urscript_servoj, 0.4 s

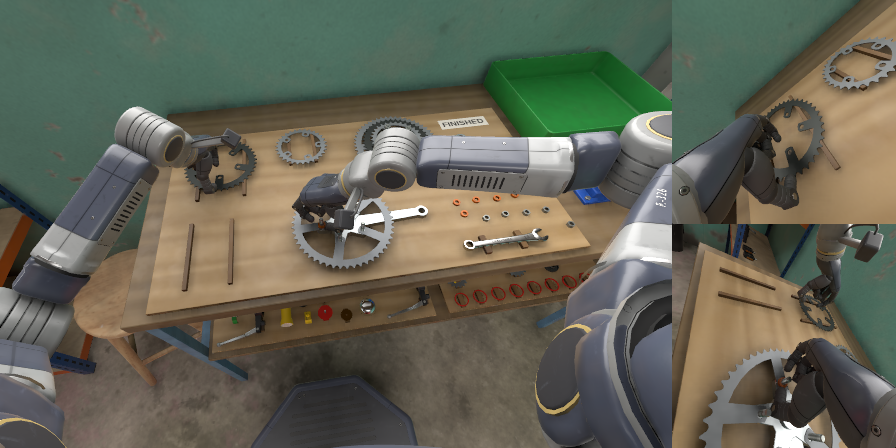R joints 40 85 -103 104 75 -42 16, 448 -32 26, -4 3 -100, 58 82 0, 14, tips 18 26 106, 18 67 108, 6 44 74, -10 42 63, -22 40 58. L joints 37 57 -66 85 33 -76 34, 604 182 34, 0 0 -100, -100 1 0, 35, tips 15 -12 111, 15 -82 112, 6 -44 74, -10 -41 66, -21 -39 60. Torso joints 511. Base. Camera 104 -11 540, 55 -8 -83, -15 -99 0
servoj([0.6919, 1.4769, -1.7956, 1.8168, 1.3034, -0.7385, 0.2732]) # right
rq_move(217) # right
set_thumb([0.018, 0.026, 0.106]) # right
set_index([0.018, 0.067, 0.108]) # right
set_middle([0.006, 0.044, 0.074]) # right
set_ring([-0.010, 0.042, 0.063]) # right
set_little([-0.022, 0.040, 0.058]) # right
servoj([0.6525, 0.9945, -1.1486, 1.4912, 0.5748, -1.3302, 0.5882]) # left
rq_move(161) # left
set_thumb([0.015, -0.012, 0.111]) # left
set_index([0.015, -0.082, 0.112]) # left
set_middle([0.006, -0.044, 0.074]) # left
set_ring([-0.010, -0.041, 0.066]) # left
set_little([-0.021, -0.039, 0.060]) # left
set_torso([0.511])
set_base([0.000, 0.000, 0.0000])

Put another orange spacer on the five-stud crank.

servoj([0.7118, 1.5435, -1.7460, 1.8408, 1.3889, -0.7704, 0.2560]) # right
rq_move(216) # right
set_thumb([0.018, 0.025, 0.107]) # right
set_ring([-0.010, 0.042, 0.064]) # right
set_little([-0.022, 0.039, 0.059]) # right
servoj([0.6520, 0.9968, -1.1473, 1.4926, 0.5763, -1.3331, 0.5887]) # left
rq_move(162) # left
set_index([0.015, -0.081, 0.112]) # left
set_torso([0.510])
set_base([0.000, 0.000, 0.0001])
